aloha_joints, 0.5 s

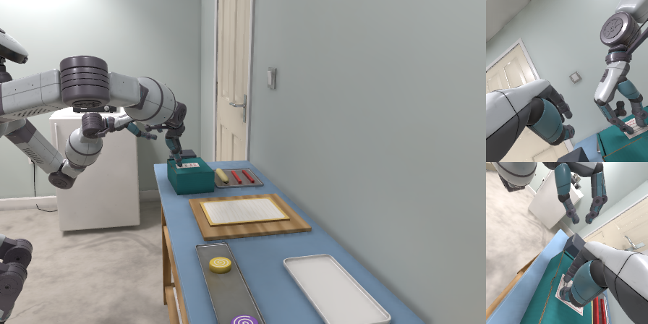R joints -32 138 60 102 118 -34 -45, 782 -76 104, 25 -1 -97, 10 99 2, 4, tips 21 40 153, 24 75 155, 9 54 93. L joints 64 26 -38 138 -24 -73 46, 714 62 197, 82 -3 -57, -57 1 -82, 16, tips 21 -40 153, 30 -76 155, 6 -76 154. Torso joints 276. Base. Camera 459 -1631 531, 35 90 -26, 94 -35 3
[1.113, 0.449, -0.659, 2.408, -0.415, -1.282, 0.803, 0.13, 0.021, -0.040, 0.153, 0.030, -0.076, 0.155, 0.006, -0.076, 0.154, -0.556, 2.405, 1.050, 1.776, 2.061, -0.598, -0.781, 0.03, 0.021, 0.040, 0.153, 0.024, 0.075, 0.155, 0.009, 0.054, 0.093, 0.276, 0.000, 0.000, 0.000]

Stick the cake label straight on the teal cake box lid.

[1.111, 0.450, -0.659, 2.407, -0.416, -1.279, 0.804, 0.44, 0.021, -0.020, 0.153, 0.030, -0.096, 0.155, 0.006, -0.096, 0.154, -0.456, 2.259, 1.048, 1.865, 2.102, -0.700, -0.827, 0.28, 0.021, 0.020, 0.153, 0.021, 0.096, 0.155, 0.009, 0.054, 0.093, 0.277, 0.000, 0.000, 0.000]
